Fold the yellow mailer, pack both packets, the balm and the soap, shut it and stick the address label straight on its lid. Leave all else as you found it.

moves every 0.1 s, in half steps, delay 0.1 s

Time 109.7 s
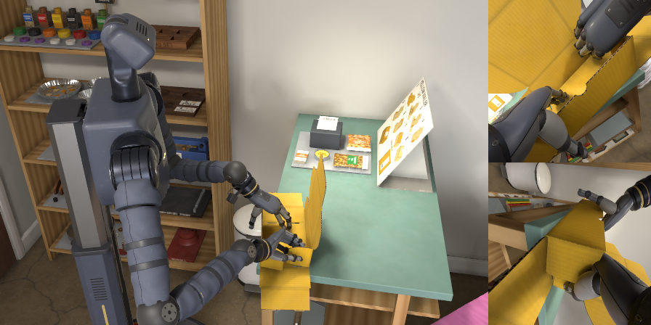C533 R533764541585552501499500600000t512539624i522551626m504551623r488550621l471549609e448725453 L513770581504600499404504527096t515512623i521394624m504394626r487394622l472397603e429745637

hold
hold
hold
Lm502507502
hold
hold
hold
hold
hold
Lm502506502
hold
hold
hold
hold
hold
hold
hold
hold
hold
hold
hold
Lm502506503
hold
hold
hold
hold
hold
Lm502506501
hold
hold
hold
hold
hold
hold
hold
hold
hold
Lm502505501
hold
Lm502505502
hold
hold
hold
hold
hold
hold
hold
Lm502506502
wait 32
R494530497501498496500
R492532497500498500500
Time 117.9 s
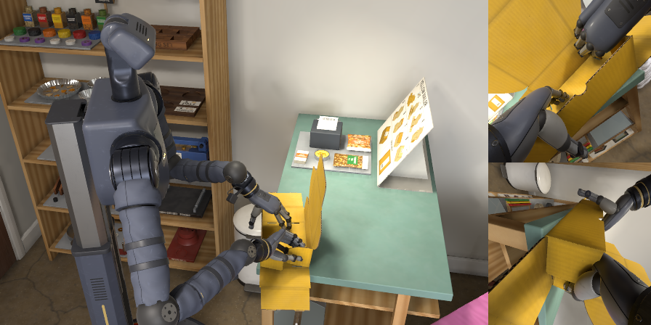C533 R533764541585552501499500600000t512539624i522551626m504551623r488550621l471549609e448725453 L513770582504600499404504527096t515512623i521394624m504394625r487394622l472397603e429745637

R492532497500498502500
R492532497502498500500 Lm502506502
R490534497502498500500 Lm502506503
R490534497500498502500
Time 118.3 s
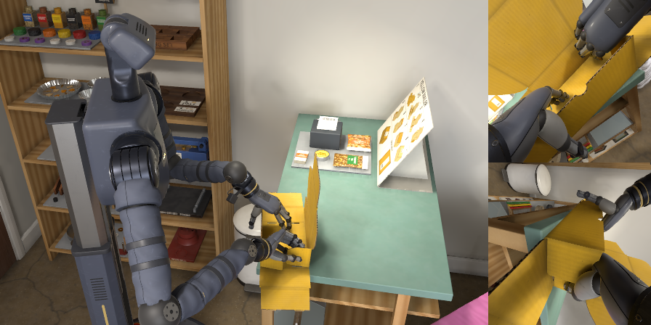C533 R533764541584555501499499600000t511539624i522551626m504550623r488550620l471549609e449724453 L513770581504600499404504527096t515512623i521394624m504394625r487394622l472397603e429745637

hold
hold
R492532497
hold
Lm502505501
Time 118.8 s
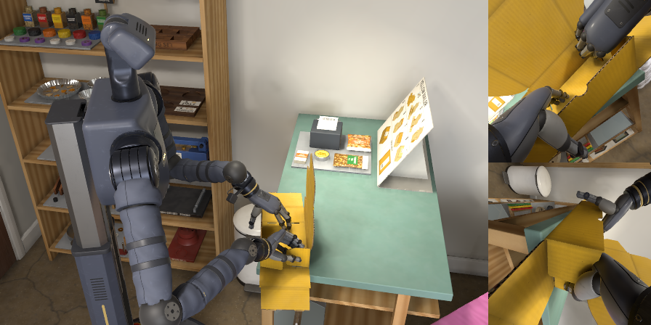C533 R532765541583556501499500600000t511539624i522551626m504550623r488550620l472549609e450724452 L513770581505600499404505527096t515512623i521394624m504394626r487394622l472397603e429745637

hold
hold
hold
hold
hold
hold
Lm502505501
hold
hold
hold
hold
hold
Lm502505502
hold
hold
hold
hold
hold
Lm502506502
Lm502506503
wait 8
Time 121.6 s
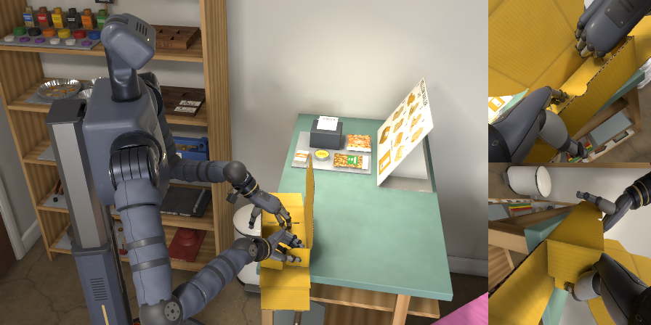C533 R532765541583556501499500600000t511539624i522551626m504550623r488550620l472549609e450724452 L513770581504600499404504527096t515512623i521394624m504394625r487394622l472397603e429745637

Lm502505501
hold
hold
hold
hold
hold
hold
hold
hold
hold
hold
hold
hold
hold
hold
hold
hold
Lm502505502
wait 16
Lm501505502
hold
hold
L499506496501500506500m502505502
L501484490500496502500m502505502
L493456489497496494500m502505502
L480432497494498483500m499499499
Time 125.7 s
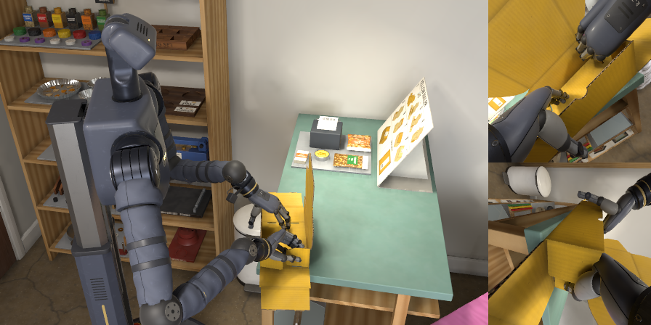C533 R532765541582557501499500600000t511539624i522551626m504550623r488550620l472549609e449724452 L513767580505600499403505525096t515512623i521394624m506398627r487394622l472397603e429746636

L469424506495498477500m499496498
L465422507495500477500
L475442505496500483500m499497499
L490476501
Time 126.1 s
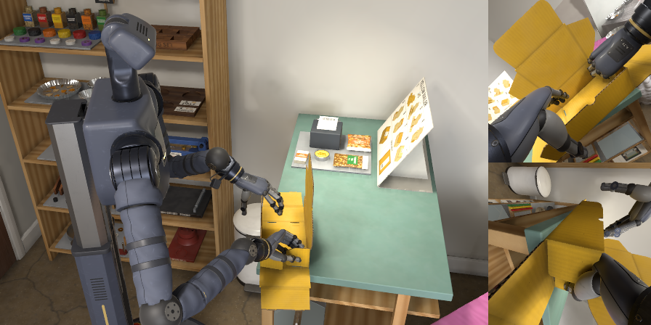C533 R532765541582557501499500600000t511539624i522551626m504550623r488550620l472549609e450724452 L507751581522597495406523524096t515512623i521394624m505394625r487394622l472397603e422746638

hold
L504502501500500500500
L504502501
hold
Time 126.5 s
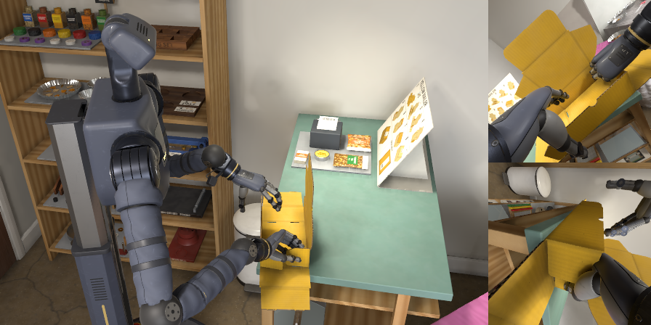C533 R532765541582557501499499600000t511539624i522551626m504550623r488550620l472549609e449724452 L506749581524597495406524524096t515512623i521394624m504394625r487394622l472397603e421746639

L502502498
hold
hold
hold
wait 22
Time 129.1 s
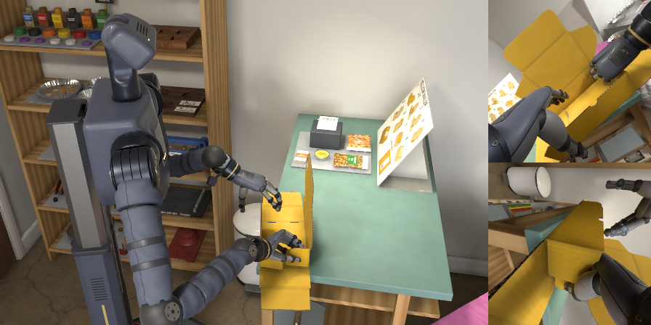C533 R532765541582557501499499600000t511539624i522551626m504550623r488550620l472549609e450724452 L506749581524597495406524524096t515512623i521394624m504394625r487394622l472397603e420746639

hold
hold
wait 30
Le483504475
Le470508455
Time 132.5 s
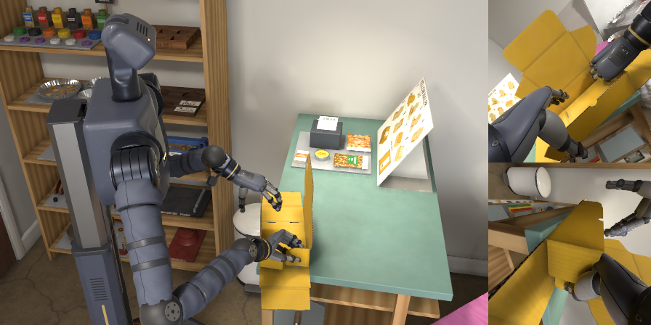C533 R532765541582557501499499600000t511539624i522551626m504550623r488550620l472549609e450723452 L506749581524597495406524524096t515512623i521394624m504394625r487394622l472397603e420746639

Le477508462
hold
hold
hold
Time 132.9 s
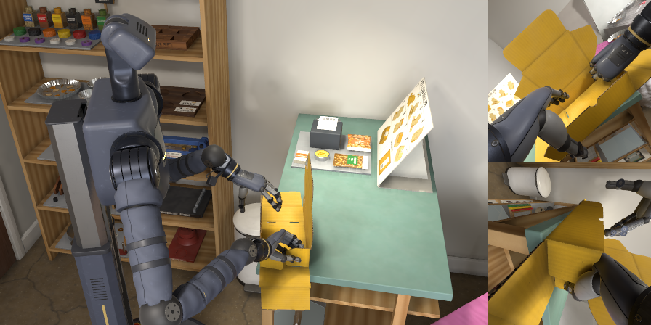C533 R532765541582557501499499600000t511539624i522551626m504550623r488550620l472549609e450724452 L506749581524597495406524524096t515512623i521394624m504394625r487394622l472397603e416747632

hold
hold
hold
hold
hold
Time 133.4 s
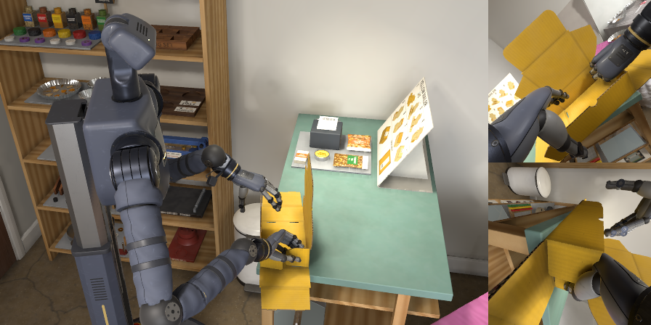C533 R532765541582557501499499600000t511539624i522551626m504550623r488550620l472549609e450724452 L506749581524597495406524524096t515512623i521394624m504394625r487394622l472397603e416747632

hold
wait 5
L503496521486506496500t500492502i500507501m500504500r500503500l500503502
L504490543475512492500t500482502i500516501m500512500r500511500l500509505
L504486557469512490500t500483501i500515501m500512500r500511500l500510505
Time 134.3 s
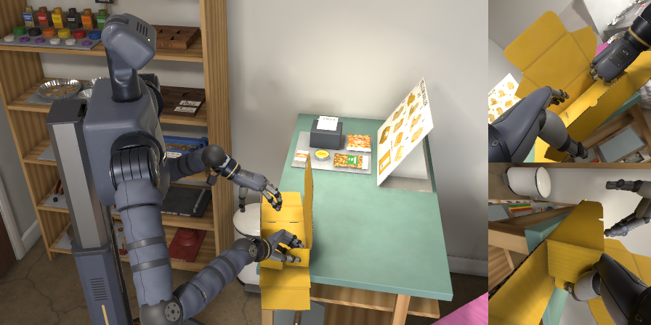C533 R532765541582557501499499600000t511539624i522551626m504550623r488550620l472549609e450724452 L506749582525596491407526524096t515511623i521396624m504394625r488394622l472397603e415746635

L504486555469512490500t500487500i500512500m500512500r500511500l501509504
L505488553469512490500t500496500m500512500r500511500l501509502
L505486551469512490500t500497500i500505500m500505500r500510500l500504501
L505486551469512492500m500505500r500504500l500504500
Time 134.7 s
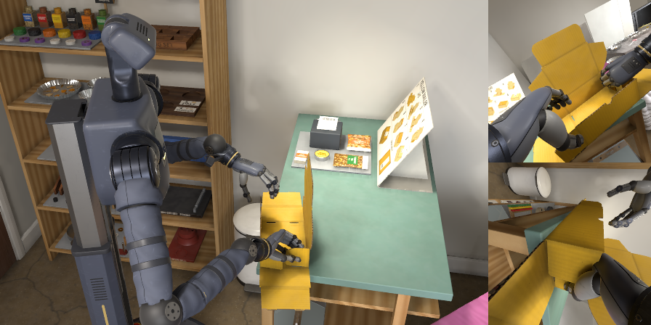C533 R532765541582557501499499600000t511539624i522551626m504550623r488550620l472549609e450723452 L507745593530589467412539526066t515493624i521413625m504410625r488409622l473410609e408739656

L505488549471510492500t500494500i500501500m500499500r500502500l500501500
L505494533481506493500t500488499i500504500m500501500
L505498511t500497500i500502500m500501500
Lt500504500i501500500m500502500
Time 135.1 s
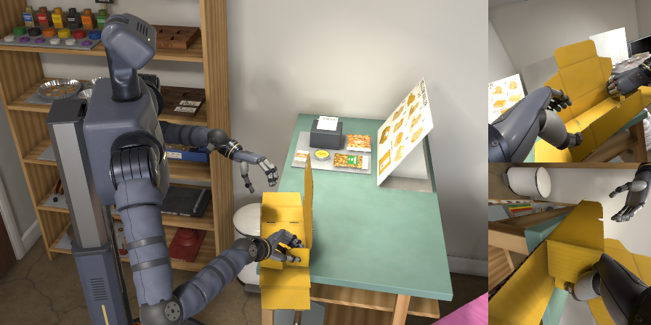C533 R532765541582557501499500600000t511539624i522551626m504550623r488550620l472549609e450723452 L507742603532579448416549523058t515487624i521416625m504413625r488414622l473413609e404726674

Li500498500m500502500
hold
hold
L504502499
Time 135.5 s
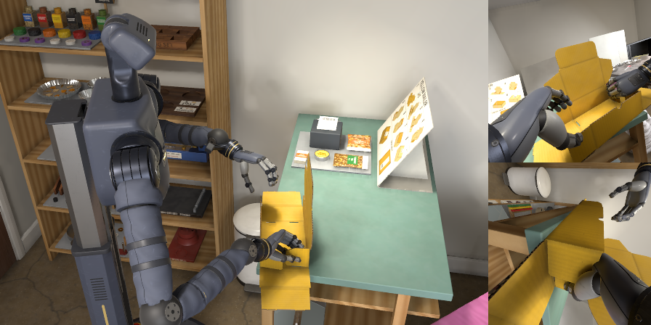C533 R532765541582557501499499600000t511539624i522551626m504550623r488550620l472549609e450723452 L507742602532579448416550523060t515490624i521416625m504415625r488415622l473413609e404726674

hold
L504502499
hold
hold
Le494510485
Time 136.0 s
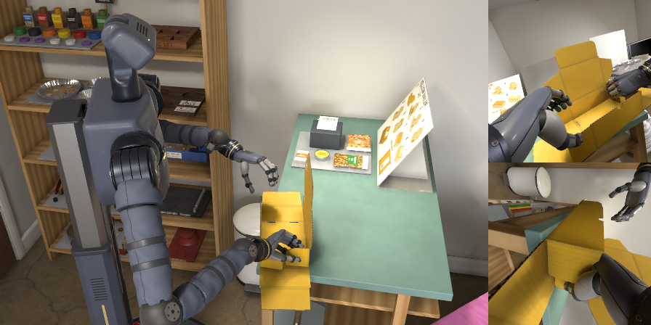C533 R532765541582557501499499600000t511539624i522551626m504550623r488550620l472549609e450723452 L508742602532579448416550523060t515491624i521416625m504415625r488415622l473413609e405726674

L504502499e487526464
Le481536449
Le480538441
Le483538435
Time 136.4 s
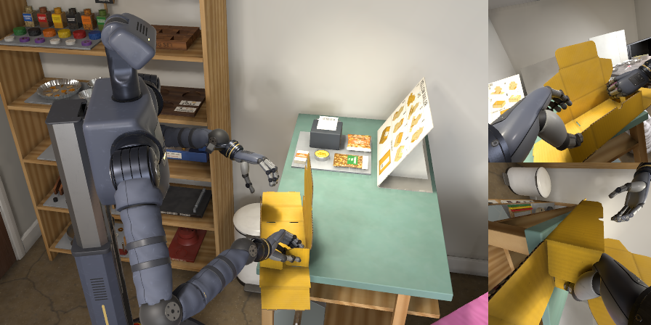C533 R532765541582557501499499600000t511539624i522551626m504550623r488550620l472549609e450723452 L508742602532579448416550523060t515491624i521416625m504415625r488415622l473413609e402730668

Le486538429
Le489532434
hold
hold
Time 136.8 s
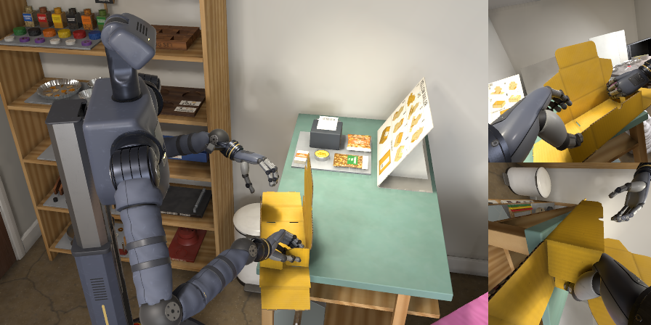C533 R532765541582557501499499600000t511539624i522551626m504550623r488550620l472549609e450723452 L508742602532579448416550523060t515491624i521416625m504415625r488415622l473413609e399738654

hold
R497530495 L501498520486504498500e492486529
R499530496 L501498536475508494500e487472551
R501530496 L501522533477508493500e485478534
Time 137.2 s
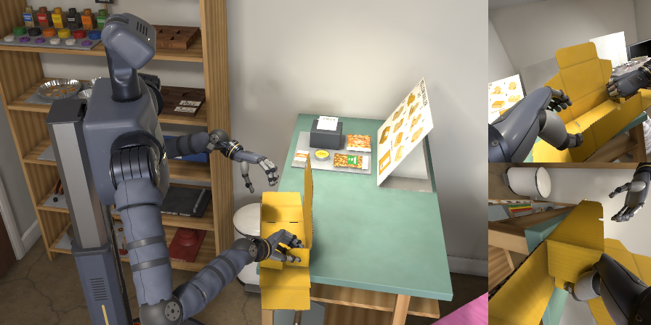C533 R532765541582557501499499600000t511539624i522551626m504550623r488550620l472549609e450723452 L508742603532577444417551522060t515491624i521416625m504415625r488415622l473413609e398737655

R503530496 L504550515485504494500
L514556488492502499500
L524544471
L521526477
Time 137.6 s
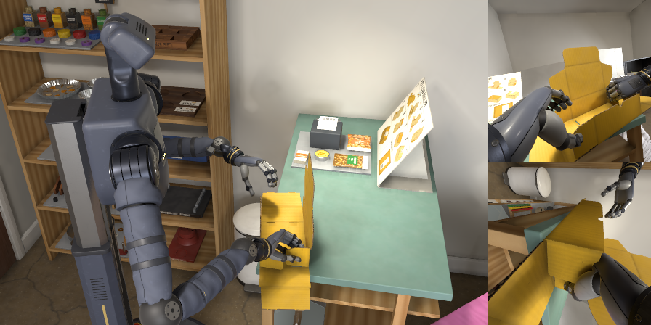C533 R532765541583556501499499600000t511539624i522551626m504550623r488550620l472549609e450723452 L508749607533567434420557519060t515491624i521416625m504415625r488415622l473413609e397736657

hold
L502502498500500500500
hold
L504502499
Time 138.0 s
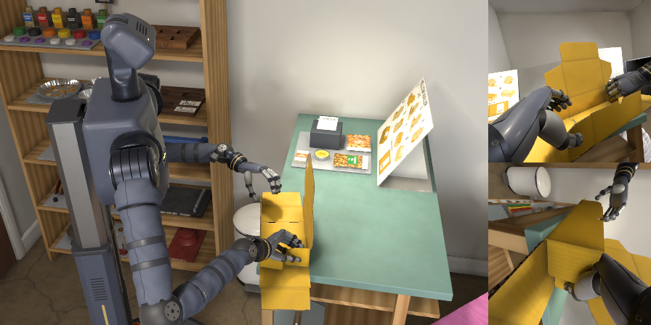C533 R532765541583556501499499600000t511539624i522551626m504550623r488550620l472549609e450723452 L510752604532568434420557519060t515491624i521416625m504415625r488415622l473413609e399738655

L510502499
L528500502
L548498503502502500500
L557498494504504501500
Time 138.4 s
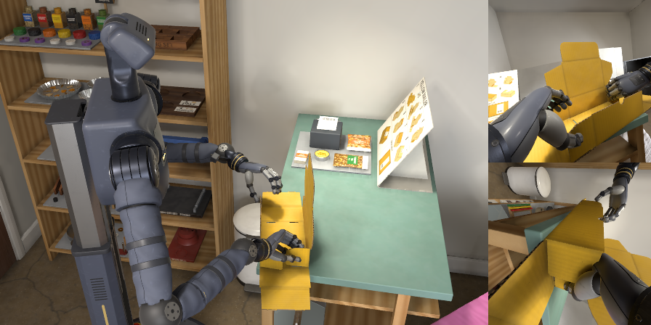C533 R532765541583556501499499600000t511539624i522551626m504550623r488550620l472549609e450723452 L512752604533567434420557519060t515491624i521416625m504415625r488415622l473413609e401738655

L557498482504504501500t499499500
L551498471504502501500
L542500461504502501500
L533500454504502501500t499497500
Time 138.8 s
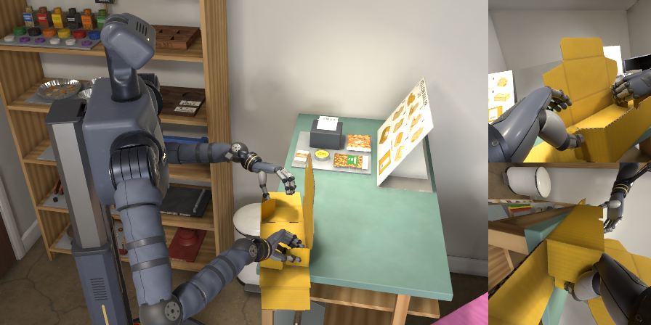C533 R532765541583556501499499600000t511539624i522551626m504550623r488550620l472549609e450723452 L523752601531569435421556523062t516493624i521416625m504415625r488415622l473413609e414740654

L524500447506504503500t499496500
L514504443509508511500
L508508447513510520500
L503508452514512526500t501497500
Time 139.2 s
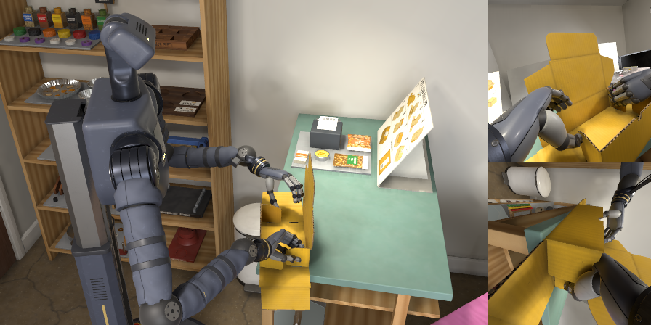C533 R532765541583556501499499600000t511539624i522551626m504550623r488550620l472549609e450723452 L527752590525573437420552528060t513491624i521416625m504415625r488415622l473413609e422742650

L500508458514512530500t502498500
L497512467511508534500
L493512475509506534500
L483514475505504533500t502500501
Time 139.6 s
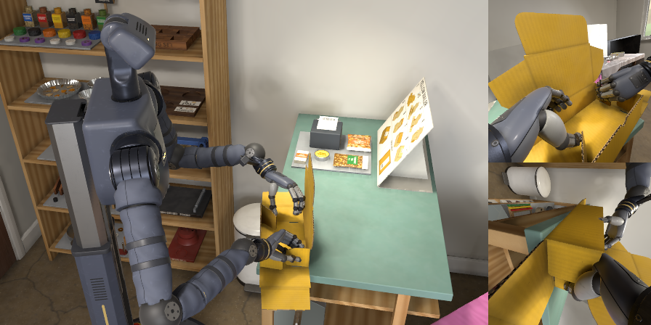C533 R532765541583556501499499600000t511539624i522551626m504550623r488550620l472549609e450723452 L526754581504582443413531539058t514489624i521416625m504415625r488415622l473413609e432741647

L477512477504502529500t502501501
L484508484501500518500t503502500
L499504496499500504500
L511498508498500488500t502502500
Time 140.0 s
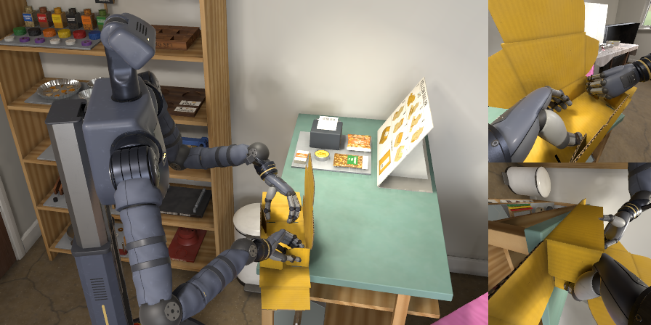C533 R532765541583556501499499600000t511539624i522551626m504550623r488550620l472549609e450723452 L521756577486583446410512541058t515489625i521416625m504415625r488415622l473413609e437741646

L520494519497498475500t501502500
L523492525496496469500e471506506
L522490527495494467500t500502500
L518492531492492469500
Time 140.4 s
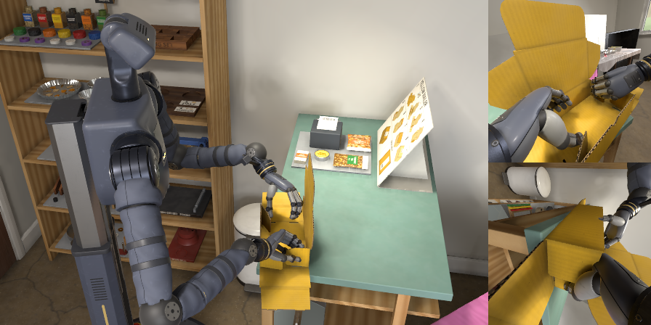C533 R532765541583556501499499600000t511539624i522551626m504550623r488550620l472549609e450723452 L524754580500583444412527540059t516490625i521416625m504415625r488415622l473413609e433742647

L513494536488490472500
L510496546486490474500t499501500
L509496554485488476500t499500500
L504494569490490484500
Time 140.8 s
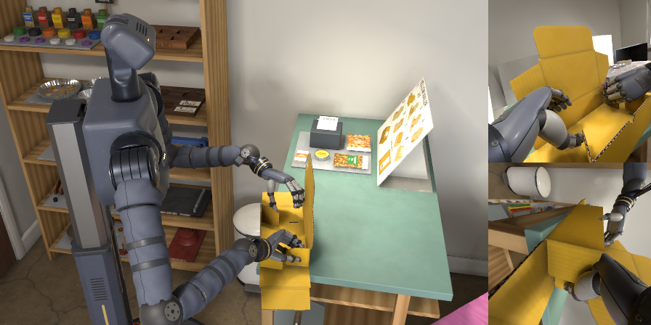C533 R532765541583556501499499600000t511539624i522551626m504550623r488550620l472549609e450724452 L527752588522576438418549531061t516491625i521416625m504415625r488415622l473413609e424742650

L501494579495496495500
L501498553
L504502517
hold
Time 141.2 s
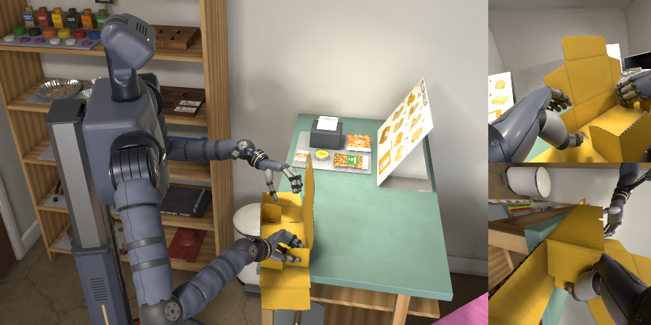C533 R532765541583556501499499600000t511539624i522551626m504550623r488550620l472549609e450724452 L527750602530570436421556525061t515491625i521416625m504415625r488415622l473413609e419739657

L505502497
hold
hold
hold
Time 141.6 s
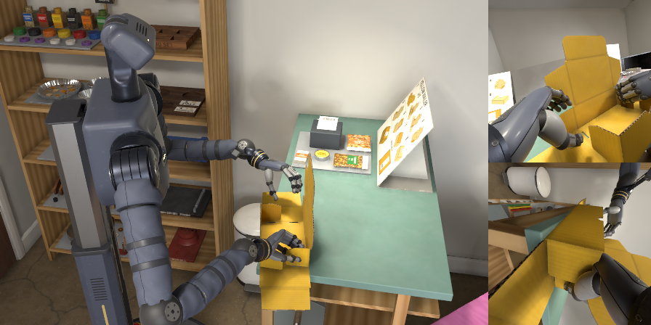C533 R532765541583556501499499600000t511539624i522551626m504550623r488550620l472549609e450724452 L527750602529571435421556525061t515491625i521416625m504415625r488415622l473413609e419739657

L506504499
hold
L504502499
hold
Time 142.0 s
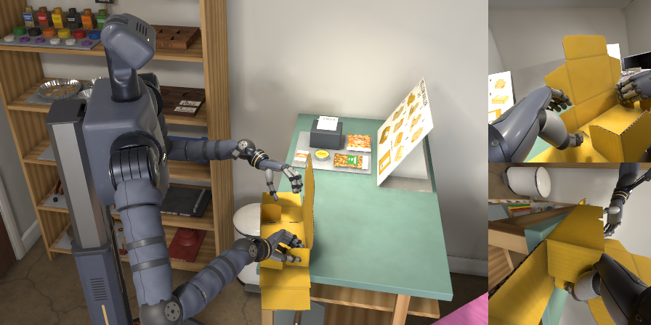C533 R532765541583556501499499600000t511539624i522551626m504550623r488550620l472549609e450724452 L527750602529571435421556525061t515491625i521416625m504415625r488415622l473413609e419739657

hold
L511502508500498516500t500492500i500509500m500508500r500508500l500509500e512496504
L516502514498496532500t500489500i500512500m500512500r500512500l500513500
L518502517497496538500t500489500i500512500m500512500r500512500l500512500
L518504517496496540500t500490500i500505500m500505500r500506500l500505500
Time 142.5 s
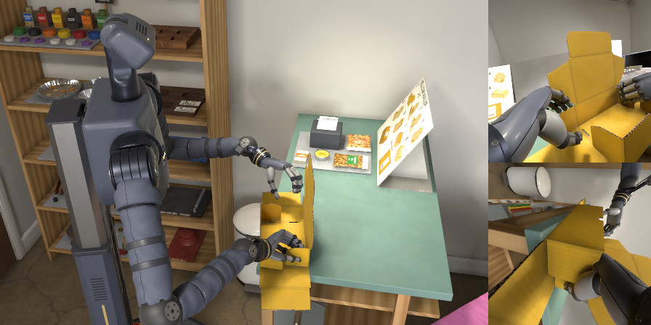C533 R532765541583556501499499600000t511539624i522551626m504550623r488550620l472549609e450723452 L528750604522573435415547523048t515485625i521423625m504422625r488421622l473421609e422738658

L518504517496496540500t500497500i500504500m500505500r500505500l500503500
L518504517496496540500t500497500m500503500
L518502517497496538500t500497499i500503500m500502500
L518502517497496538500t501487497i500507499m500503499
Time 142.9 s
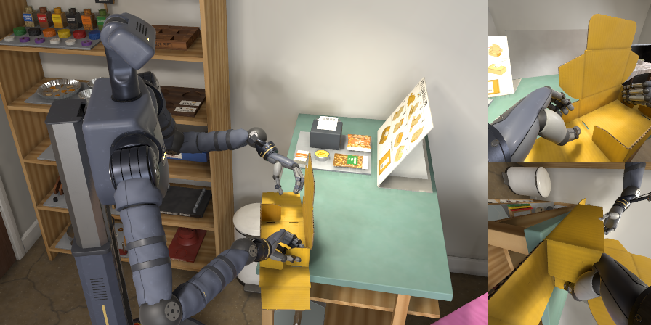C533 R532765541583556501499499600000t511539624i522551626m504550623r488550620l472549609e450723452 L530751607505575434405524520034t515478625i521429625m504429625r488429622l473427609e431735662

L518504517497496538500t500499500i500501500m500501500
L518504517497496538500i500499500m500500501
L518506517498496540500m500499500
L518506517498496540500m500499500
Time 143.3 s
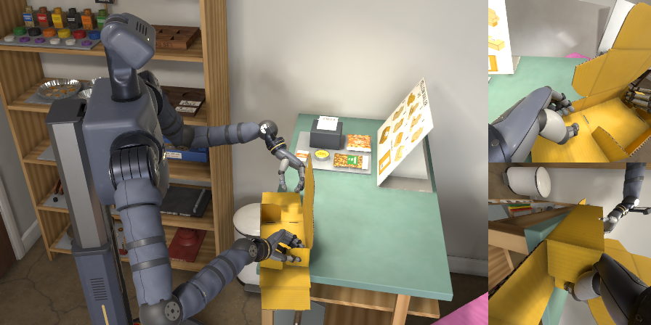C533 R532765541583556501499499600000t511539624i522551626m504550623r488550620l472549609e450723452 L532751611486571431401496517024t516472624i521433625m504432625r488430622l473428609e440731664

L518506515497496538500
L516504514497496538500
L516506516497496538500
L518506517497496538500
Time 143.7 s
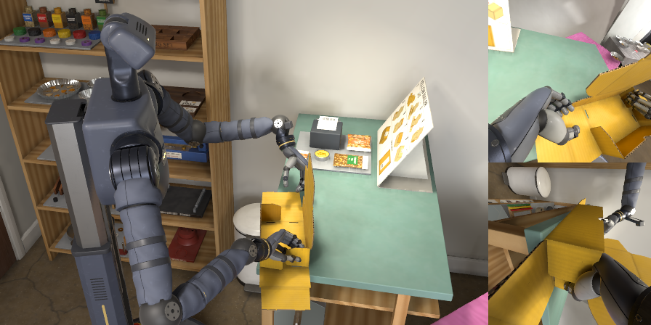C533 R532765541583556501499499600000t511539624i522551626m504550623r488550620l472549609e450723452 L535751615466561429407465514030t515476624i521431625m504431625r488430622l473428609e451726664

L522508515497496538500
L529512508497498536500
L546518488498498526500
L557520466500498514500
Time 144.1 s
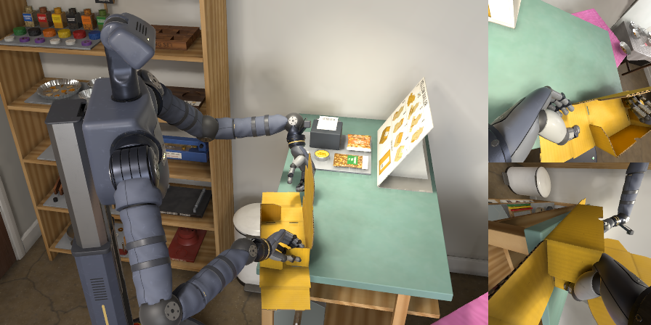C533 R532765541583556501499499600000t511539624i522551626m504550623r488550620l472549609e450723452 L538752618453547426420441513030t515476624i521431625m504431625r488430622l473428609e462721661

L538516447501500506500
L513508439
L500504460
hold
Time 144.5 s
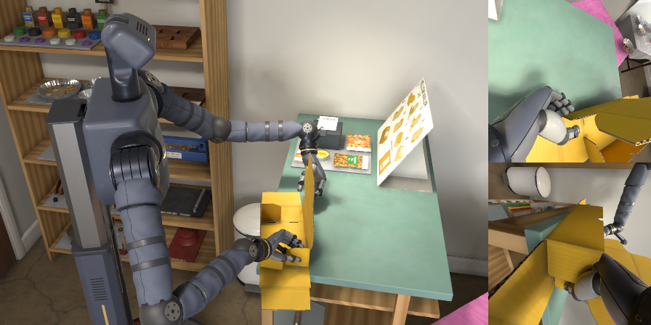C533 R532765541583556501499499600000t511539624i522551626m504550623r488550620l472549609e450723452 L545755608449544426425435513030t515476624i521431625m504431625r488430622l473428609e471719653

hold
hold
L504502499
L500502498
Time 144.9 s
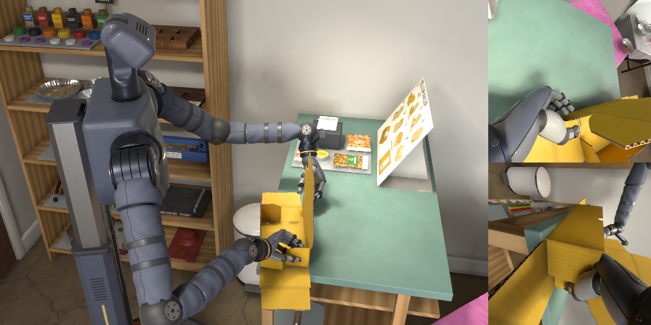C533 R532765541583556501499499600000t511539624i522551626m504550623r488550620l472549609e450723452 L545755607450544426424436513030t515476624i521431625m504431625r488430622l473428609e471719652

L482502501502496498500
L461502503505494497500
L450502495505494495500
L450500485503494494500
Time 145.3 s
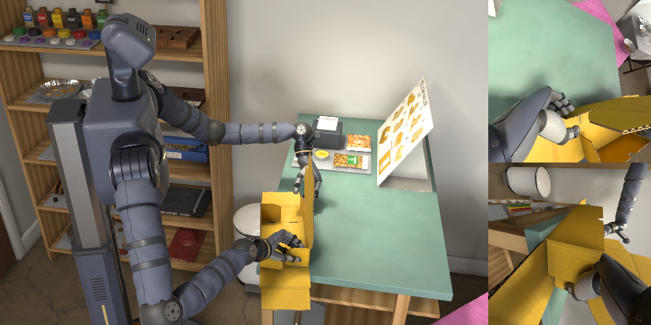C533 R532765541583556502499499600000t511539624i522551626m504550623r488550620l472549609e450723452 L540755607452546425423437510030t515476624i521431625m504431625r488430622l473428609e465723655

L455502475503494494500
L460502466503494494500m500502500
L470502457505494493500
L477504450505492493500
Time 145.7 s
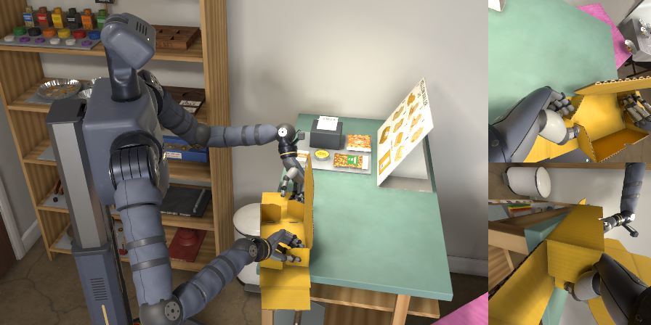C533 R532765541583556502499499600000t511539624i522551626m504550623r488550620l472549609e450723452 L530755602459551424419441504031t515476624i521430625m504430625r488430622l473428609e453728659

L487504446508490489500
L496502445510486485500
L503502452510482483500
L506504460511478479500
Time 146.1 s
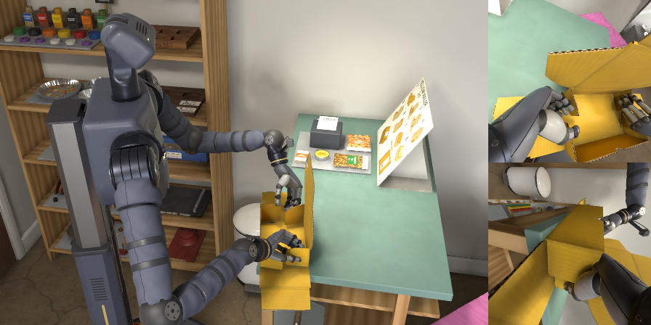C533 R532765541583556502499499600000t511539624i522551626m504550623r488550620l472549609e450723452 L526755592470559425414449494030t515476625i521431625m504431626r488430622l473428609e447733657

L509504467509476479500
L512504469507474479500
L516506470503472482500i501500500
L518506470498470484500
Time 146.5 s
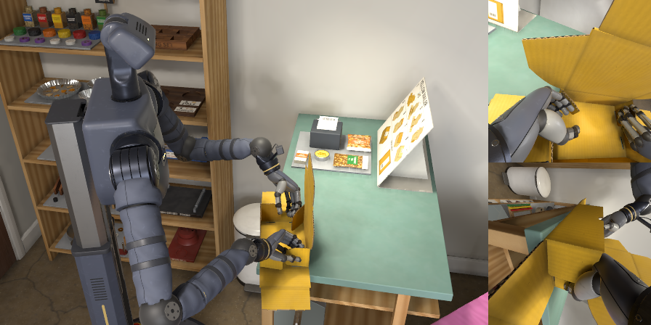C533 R532765541583556502499499600000t511539624i522551626m504550623r488550620l472549609e450723452 L528756584493567426410463475029t515476625i521431625m504431626r488430622l473428609e441737652

L522506475490470488500
L525506481483474494500i500499501
L519506491486486498500
R501530496 L508504497496498501500i500497501
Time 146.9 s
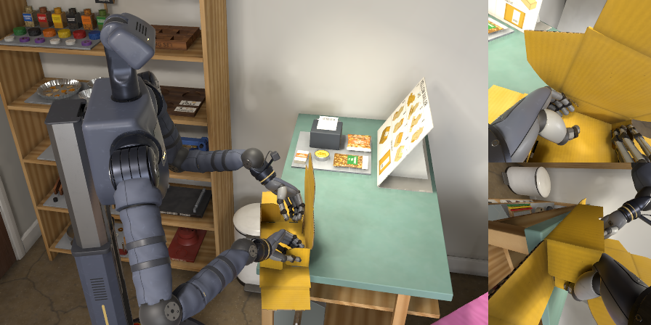C533 R532765541583556502499499600000t511539624i522551626m504550623r488550620l472550609e450723452 L532756579515561423415469458029t515476625i521433625m504431626r488430622l473428609e435742642

L499502508505514507500i501495501
L491500519510526512500i501495500
L486498528510532514500i501496500
L483500532508534515500
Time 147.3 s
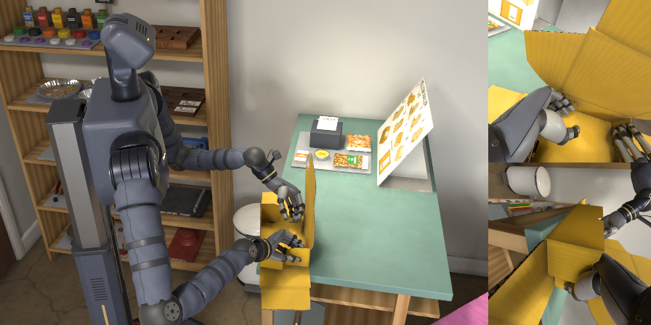C533 R532765541583556502499499600000t511539624i522551626m504551623r488550620l472550610e450723452 L532756580510562422414467462030t515476625i521431626m504431626r488430622l473428609e438741646

L488502539503534519500i500498500
L494500546495532522500
L499500552488528525500i499500500
L502500561488526525500i499501500
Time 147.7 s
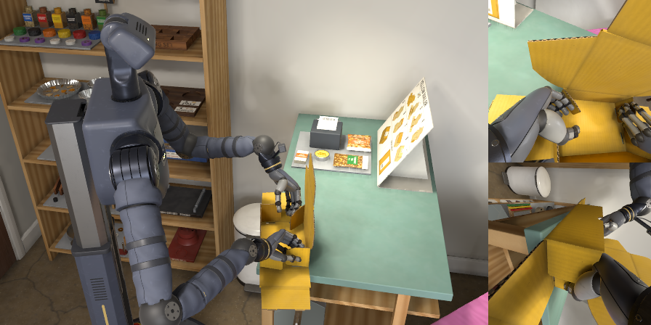C533 R532765541583556501499499600000t511539624i522551626m504551623r488550620l472550610e450723452 L527756587485564425411458482031t515476625i522429626m504431626r488430622l473428609e444734656

L509500578490518517500i500502500
L516498589493510509500
L512500560
L505502521500502502500
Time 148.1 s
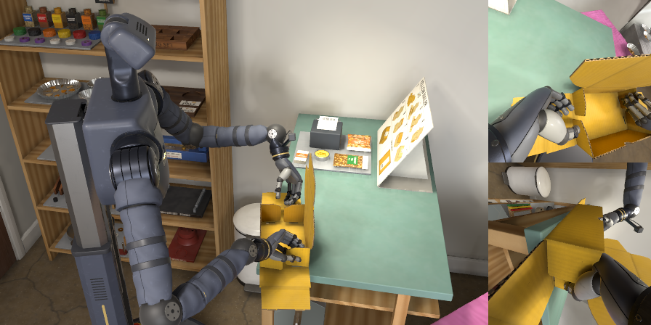C533 R532765541583556501499499600000t511539624i522551626m504550623r488550620l472550610e450723452 L527755605464554424417444500030t515476625i521430626m504431626r488430622l473428609e448729663

hold
hold
hold
hold
